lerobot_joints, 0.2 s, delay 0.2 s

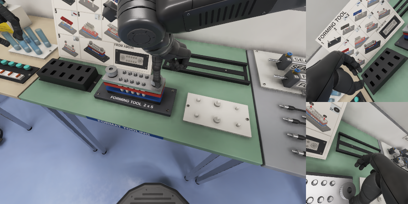R joints 136 12 -110 105 93 -93 126, 471 -38 104, -1 0 -100, 76 -65 -1, 75, tips 4 -1 123, 24 89 125, 6 89 126, -10 40 66, -21 39 60. L joints 123 73 -88 88 107 -74 -14, 529 393 181, 7 -4 -100, -84 53 -8, 18, tips 15 -30 125, 24 -63 126, 6 -63 125, -10 -40 66, -21 -39 60. Torso joints 176. Camera 158 1 396, 58 0 -81, 0 -100 0
{"right_j1.pos": 136.3, "right_j2.pos": 11.5, "right_j3.pos": -109.7, "right_j4.pos": 105.1, "right_j5.pos": 92.9, "right_j6.pos": -93.3, "right_j7.pos": 126.3, "right_grip.pos": 79, "right_thumb_x.pos": 3.9, "right_thumb_y.pos": -1.2, "right_thumb_z.pos": 122.9, "right_index_x.pos": 24.2, "right_index_y.pos": 89.1, "right_index_z.pos": 125.4, "right_middle_x.pos": 6.4, "right_middle_y.pos": 89.3, "right_middle_z.pos": 125.7, "right_ring_x.pos": -10.0, "right_ring_y.pos": 40.3, "right_ring_z.pos": 66.1, "right_little_x.pos": -21.2, "right_little_y.pos": 38.8, "right_little_z.pos": 59.8, "left_j1.pos": 123.4, "left_j2.pos": 72.7, "left_j3.pos": -88.4, "left_j4.pos": 88.4, "left_j5.pos": 106.9, "left_j6.pos": -73.7, "left_j7.pos": -14.3, "left_grip.pos": 19, "left_thumb_x.pos": 15.0, "left_thumb_y.pos": -30.3, "left_thumb_z.pos": 124.7, "left_index_x.pos": 24.0, "left_index_y.pos": -63.4, "left_index_z.pos": 125.7, "left_middle_x.pos": 6.4, "left_middle_y.pos": -63.3, "left_middle_z.pos": 125.4, "left_ring_x.pos": -9.8, "left_ring_y.pos": -40.0, "left_ring_z.pos": 66.1, "left_little_x.pos": -21.1, "left_little_y.pos": -39.0, "left_little_z.pos": 59.5, "t1.pos": 175.9}

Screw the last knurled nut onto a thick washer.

{"right_j1.pos": 134.4, "right_j2.pos": 9.8, "right_j3.pos": -110.2, "right_j4.pos": 99.0, "right_j5.pos": 91.5, "right_j6.pos": -92.7, "right_j7.pos": 122.7, "right_grip.pos": 82, "right_thumb_x.pos": 18.8, "right_thumb_y.pos": -3.2, "right_thumb_z.pos": 124.4, "right_index_x.pos": 24.2, "right_index_y.pos": 89.3, "right_index_z.pos": 125.4, "right_middle_x.pos": 6.4, "right_middle_y.pos": 89.5, "right_middle_z.pos": 125.8, "right_ring_x.pos": -10.0, "right_ring_y.pos": 40.4, "right_ring_z.pos": 65.4, "right_little_x.pos": -21.3, "right_little_y.pos": 39.2, "right_little_z.pos": 59.4, "left_j1.pos": 123.4, "left_j2.pos": 72.4, "left_j3.pos": -88.5, "left_j4.pos": 88.4, "left_j5.pos": 106.7, "left_j6.pos": -73.7, "left_j7.pos": -14.1, "left_grip.pos": 19, "left_thumb_x.pos": 15.1, "left_thumb_y.pos": -29.7, "left_thumb_z.pos": 124.0, "left_index_x.pos": 24.0, "left_index_y.pos": -63.5, "left_index_z.pos": 125.7, "left_middle_x.pos": 6.6, "left_middle_y.pos": -64.1, "left_middle_z.pos": 125.3, "left_ring_x.pos": -9.9, "left_ring_y.pos": -40.0, "left_ring_z.pos": 66.1, "left_little_x.pos": -20.8, "left_little_y.pos": -39.0, "left_little_z.pos": 59.6, "t1.pos": 175.9}
